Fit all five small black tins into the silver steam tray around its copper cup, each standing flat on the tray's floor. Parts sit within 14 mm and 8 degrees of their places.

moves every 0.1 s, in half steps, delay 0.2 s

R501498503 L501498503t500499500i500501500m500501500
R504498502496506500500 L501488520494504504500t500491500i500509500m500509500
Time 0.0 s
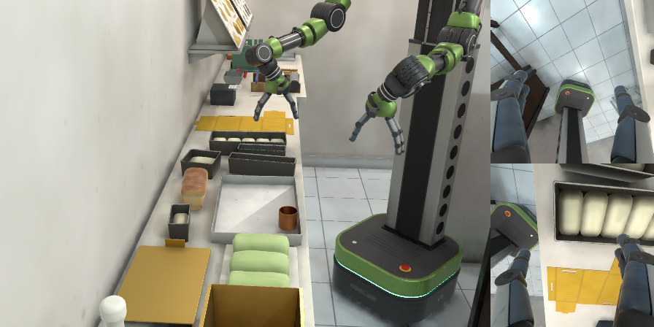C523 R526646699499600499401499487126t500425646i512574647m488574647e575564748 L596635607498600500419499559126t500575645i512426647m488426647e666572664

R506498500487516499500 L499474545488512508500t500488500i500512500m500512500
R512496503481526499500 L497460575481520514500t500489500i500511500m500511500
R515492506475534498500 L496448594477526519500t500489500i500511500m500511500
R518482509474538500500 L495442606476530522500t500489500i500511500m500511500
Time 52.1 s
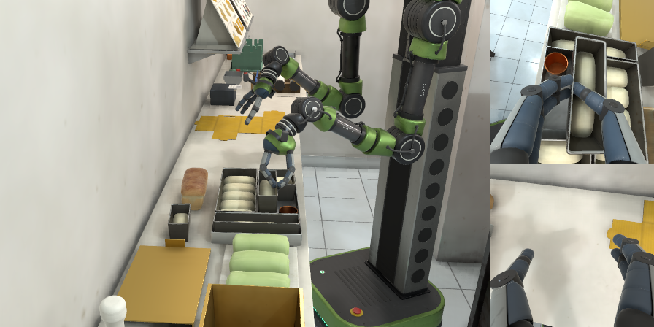C523 R497642691444582489481500598119t500431646i512568647m488568647e598641727 L521653569492577437400491502000t500507645i512493646m488493646e622641621

L504550502
L501536503
L502518501
hold
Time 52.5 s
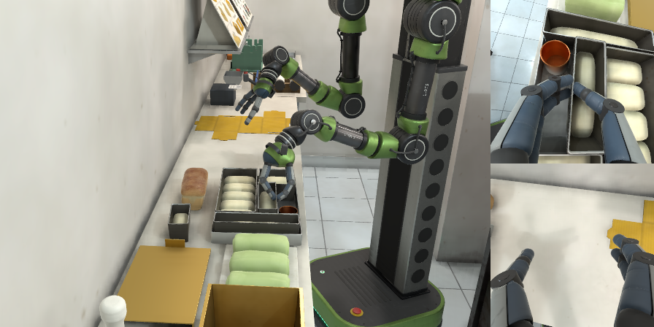C523 R497642691444582489481500598119t500431646i512568647m488568647e598641727 L521661569492577437400491502000t500507645i512493646m488493646e624642622

hold
L502502501t500483491i500514493m500515492
Lt500494498i500505498m500505498
Lt500501500i500499500m500499500
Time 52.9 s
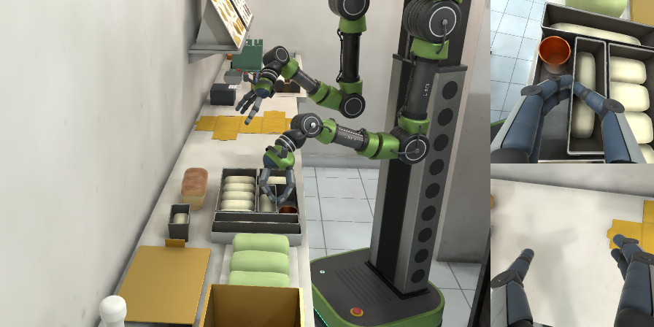C523 R497642691444582489481500598119t500431646i512568647m488568647e598641727 L521662569492577437400491502000t500507645i512493646m488493646e625642622

Lt500502500i500498500m500498500
Lt500503500i500497500m500497500
Lt500504500i500496500m500496500
Lt500507500i500493500m500494500
Lt500509500
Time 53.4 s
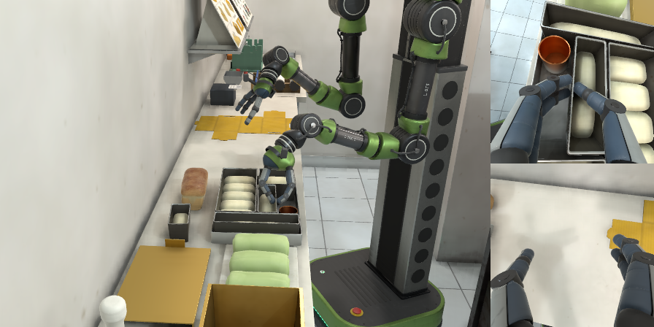C523 R497642691444582489481500598119t500431646i512568647m488568647e598641727 L521663569492577437400491502002t500510645i512491646m488490646e625642622

Lt500508500
L502498501t500506501
L502492501t500500501
L500462500
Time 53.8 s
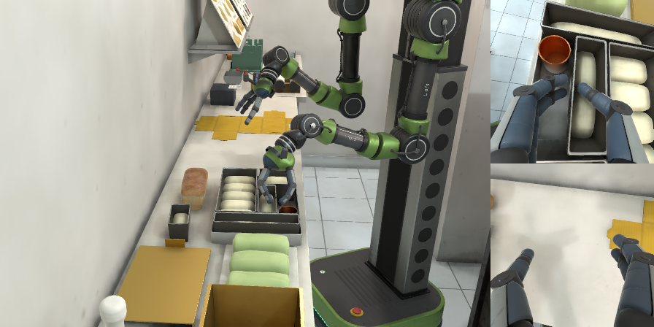C523 R497642691444582489481500598119t500431646i512568647m488568647e598641727 L521663569492577437400491502016t500518645i512485646m488485646e625642622

L494428500t500497500
L476402495501500498500
L453398489501498498500
L420426480502496496500
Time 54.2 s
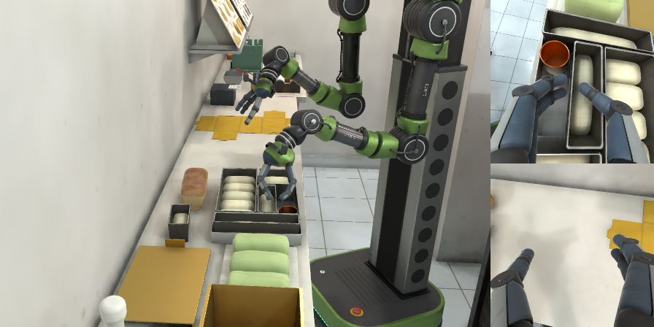C523 R497642691444582489481500598119t500431646i512568647m488568647e598641727 L520658569492577437400491502016t500518646i512484646m488484646e623642622

L392460473502496494500
L377486469502496494500
L370498468500496494500
L368502468500496496500
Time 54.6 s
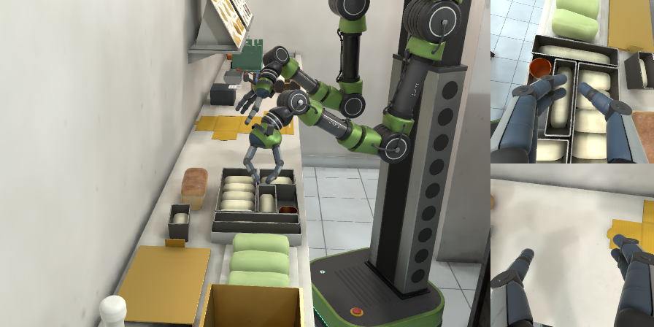C523 R497642691444582489481500598119t500431646i512568647m488568647e598641727 L506645565495578438400494500016t500517646i512484646m488484646e600637616

L368504468502496496500
L368508468502496496500
L375512468502496496500
L388514471
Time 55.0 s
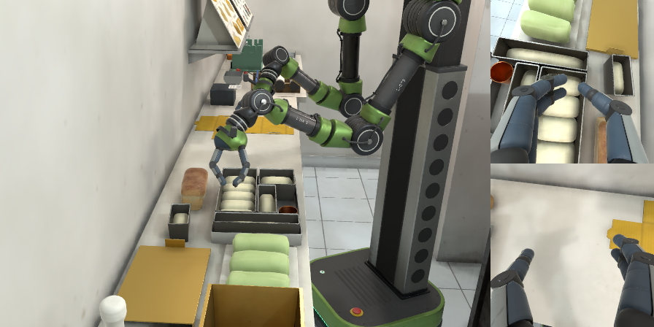C523 R497642691444582489481500598119t500431646i512568647m488568647e598641727 L483645560500579438400498497016t500517646i512484646m488484646e579627612

L410514478501498498500
L443510485
hold
hold
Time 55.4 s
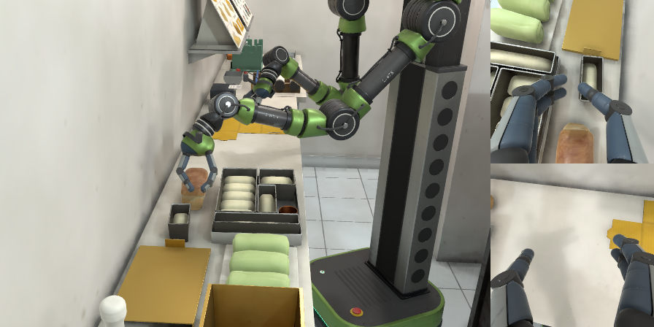C523 R497642691444582489481500598119t500431646i512568647m488568647e598641727 L466647556503579439400500495016t500517646i512484646m488484646e566616609

hold
hold
hold
L502520486
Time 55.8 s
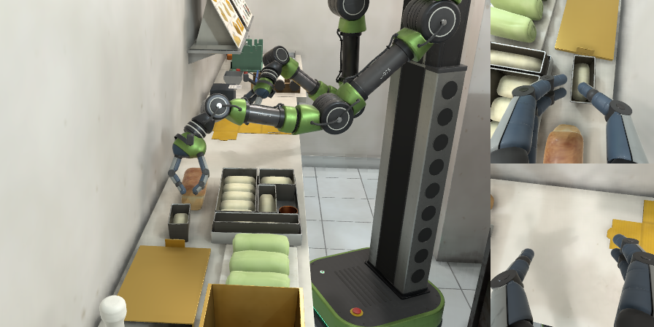C523 R497642691444582489481500598119t500431646i512568647m488568647e598641727 L462648555503579439400500495016t500517646i512484646m488484646e563613609

L503542471500502500500
L504560463
L505564467
L504558476
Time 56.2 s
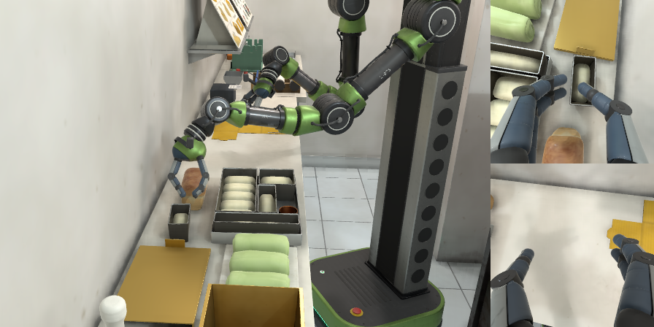C523 R497642691444582489481500598119t500431646i512568647m488568647e598641727 L462651553503579439400500495016t500517646i512484646m488484646e563613608

L504546484
L503528493
hold
hold
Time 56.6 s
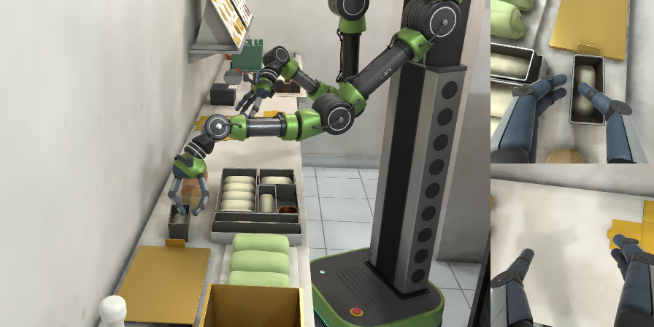C523 R497642691444582489481500598119t500431646i512568647m488568647e598641727 L463661548503579439400500495016t500517646i512484646m488484646e562612605

hold
Lt500495500i500503501m500503501
Li500504501m500504501
Lt500495500i500505500
Lt500495500i500506500m500506500
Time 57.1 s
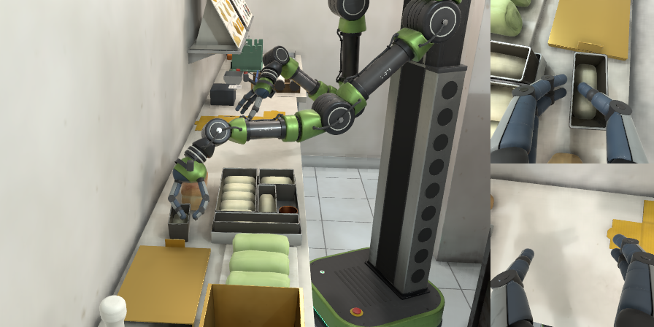C523 R497642691444582489481500598119t500431646i512568647m488568647e598641727 L463663548503579439400500496015t500516646i512484646m488485646e562612605

Lt500495500i500506500m500506500
Lt500495500i500506500m500506500
Lt500499499i500503499m500503499
Lt500490495i500507496m500507496
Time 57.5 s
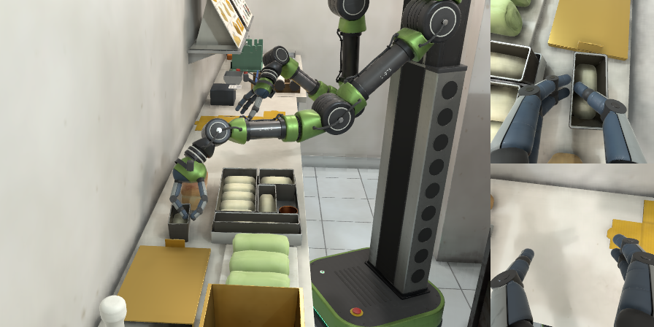C523 R497642691444582489481500598119t500431646i512568647m488568647e598641727 L463663548503579439400500496001t500510646i512491647m488491647e562612605

Lt500483490i500513493m500513493
Lt500482490i500514493
Lt500483491m500512494
hold
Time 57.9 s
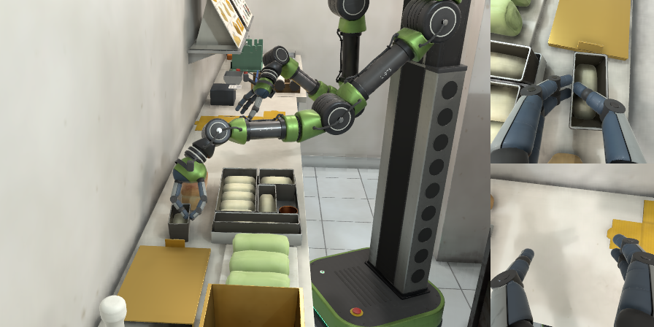C523 R497642691444582489481500598119t500431646i512568647m488568647e598641727 L463663548503579439400500496000t500508644i512493646m488494646e562612605

Lt500484492
hold
hold
L501496503
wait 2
L507470503
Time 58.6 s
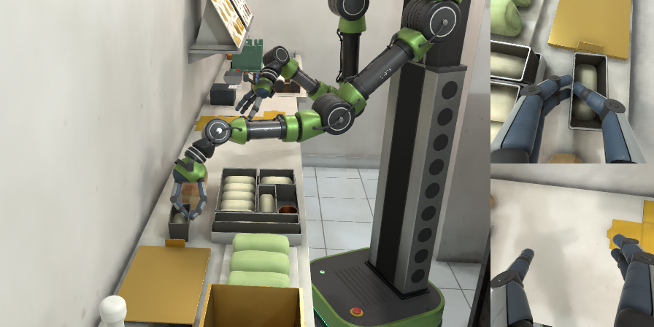C523 R497642691444582489481500598119t500431646i512568647m488568647e598641727 L463663548503579439400500496000t500508644i512493646m488493646e562612605

L513444505
L531416513
L552404521499500502500t500483491m500515493
L577406529499502502500t500480490i500515493m500516492
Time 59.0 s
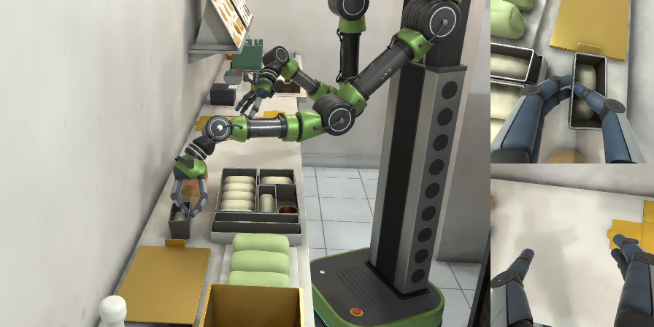C523 R497642691444582489481500598119t500431646i512568647m488568647e598641727 L464658548503579439400500496000t500508644i512493646m488493646e564614606

L593416536t500478488i500517492m500518491
L606434542499502502500t500477487i500518491m500519490
L614452545
L620470545
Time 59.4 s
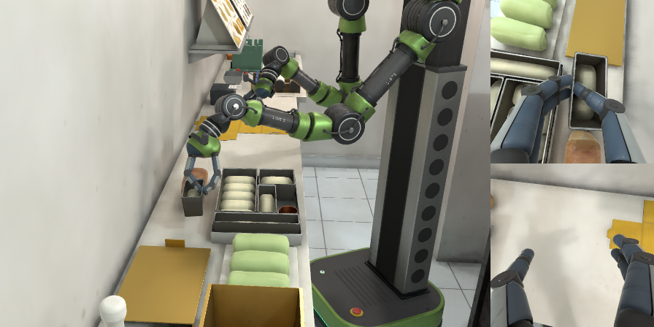C523 R497642691444582489481500598119t500431646i512568647m488568647e598641727 L474645552501579438400499497000t500507644i512493646m488493646e572622608

L624482547500500500500
L625492547500502500500
L627500550
L625506549500502500500
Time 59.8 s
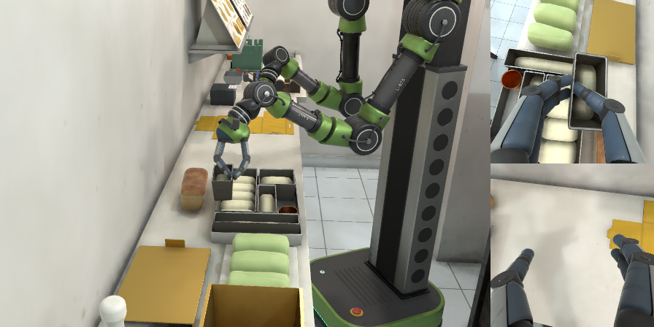C523 R497642691444582489481500598119t500431646i512568647m488568647e598641727 L496638561499579438400497498000t500507644i512494646m488493646e592634614

L623514548
L622522546499502502500
L618526544
L605528539
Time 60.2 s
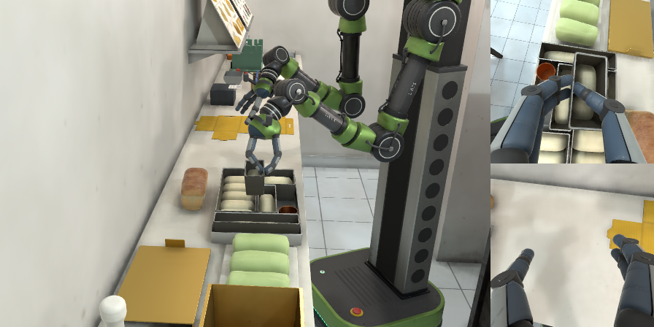C523 R497642691444582489481500598119t500431646i512568647m488568647e598641727 L517639569498579438400497500000t500507644i512494646m488493646e612640619

L584524532502500501500
L552516521
L526508511500500500500
hold
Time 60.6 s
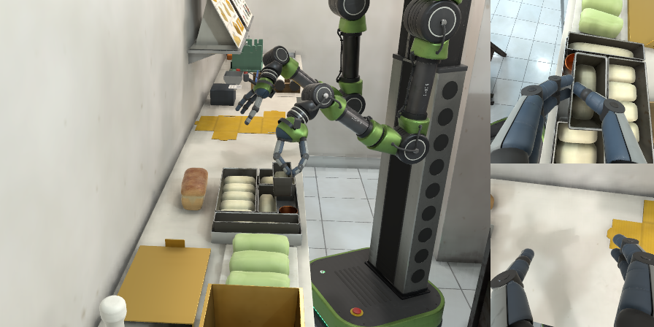C523 R498642691444582489481500598119t500431646i512568647m488568647e598641727 L534644575496579439400496501000t500507644i512494646m488493646e629642623

hold
hold
hold
hold
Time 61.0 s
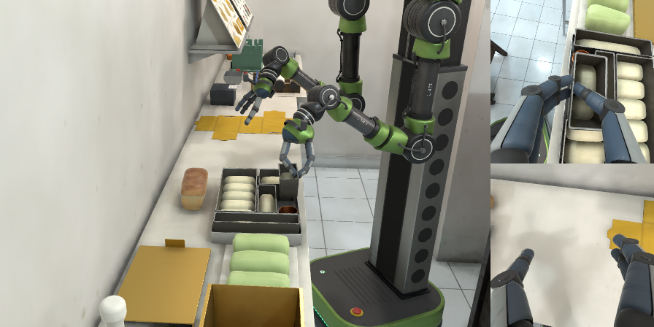C523 R497642691444582489481500598119t500431646i512568647m488568647e598641727 L535645575496579438400496501000t500507644i512494646m488493646e630642623

hold
L502500501
hold
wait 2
L502504501501500503500
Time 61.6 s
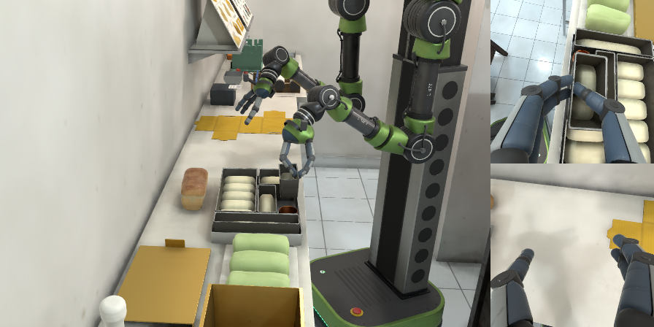C523 R497642691444582489481500598119t500431646i512568647m488568647e598641727 L535645575497579438400496501000t500507644i512494646m488493646e630642623

L503510499
L503518499
L503522499
L502532501
L502542501
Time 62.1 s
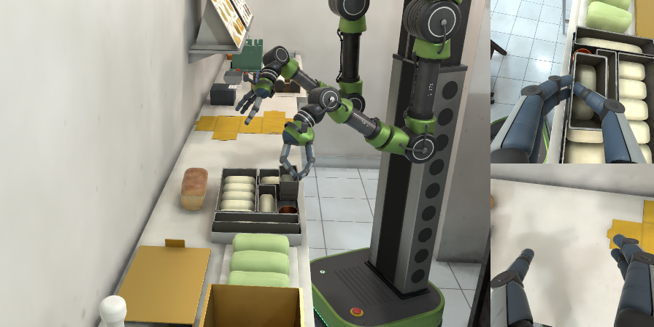C523 R497642691444582489481500598119t500431646i512568647m488568647e598641727 L535647575496579439400495501000t500507644i512494646m488493646e632642623

L501552503
L501558503
L502556501
L502546501
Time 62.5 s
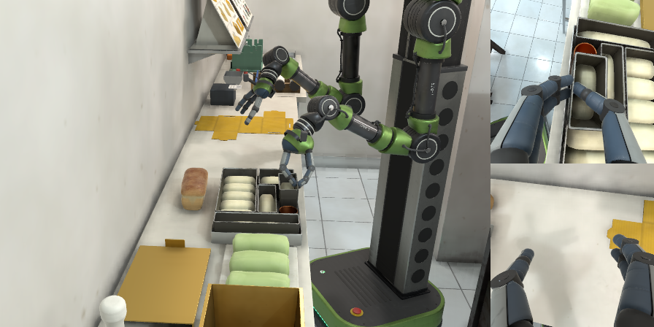C523 R497642691444582489481500598119t500431646i512568647m488568647e598641727 L535655575496579439400495500000t500507644i512494646m488493646e635641624

L502528501
hold
hold
hold
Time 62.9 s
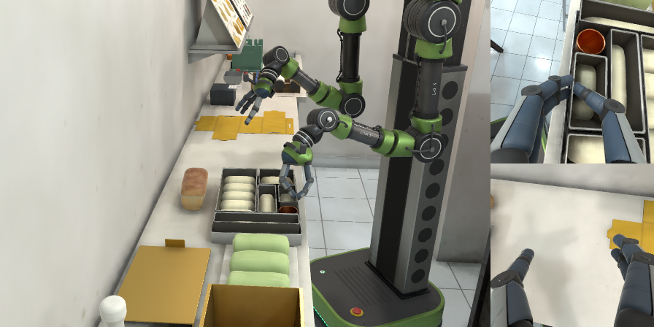C523 R497642691444582489481500598119t500431646i512568647m488568647e598641727 L535662575496579439400495500000t500507644i512494646m488493646e637641624

Lt500488495i500509496m500510496
Lt500499500i500501500m500501500
Lt500502500i500499500m500499500
Lt500502500i500497500m500497500
Lt500503499i500496499m500496499
Lt500508500i500491500m500491500
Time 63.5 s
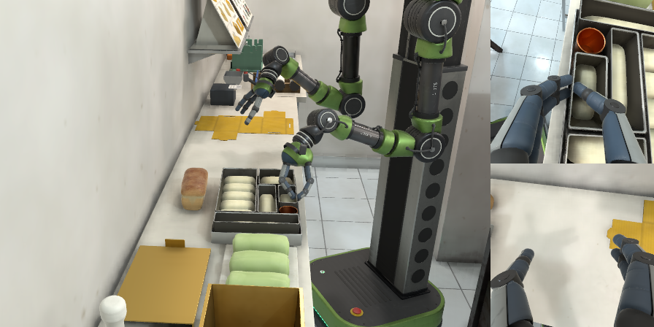C523 R497642691444582489481500598119t500431646i512568647m488568647e598641727 L535662575496579439400495501001t500510645i512492646m488492646e637641624

Lt500515500i500488500m500485500
Lt500516501i500490501m500483501
Lt500514501m500492501
Lt500509500m500498500
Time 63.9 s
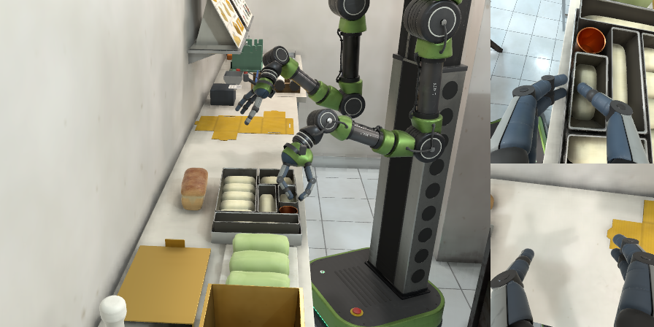C523 R497642691444582489481500598119t500431646i512568647m488568647e598641727 L535663575496579439400495501020t500519645i512483646m488482646e637641624

L503484499t500505500m500502500
L503456499t500501500i500499500m500502500
L509422499t500495500
L520396499501500498500t500493500
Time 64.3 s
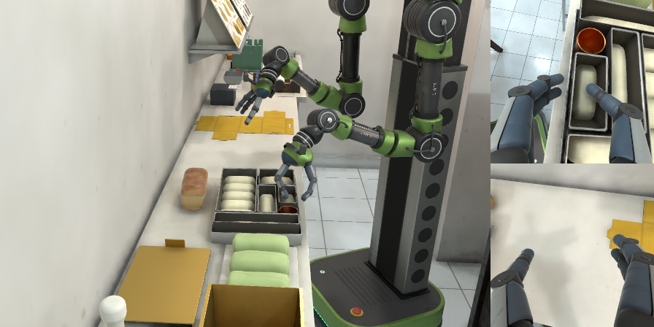C523 R497642691444582489481500598119t500431646i512568647m488568647e598641727 L535660575496579439400495501035t500530645i512479647m488477646e637641624

L537388500500500496500
L550390499500500494500
L557404498499500493500
L555420499500500494500
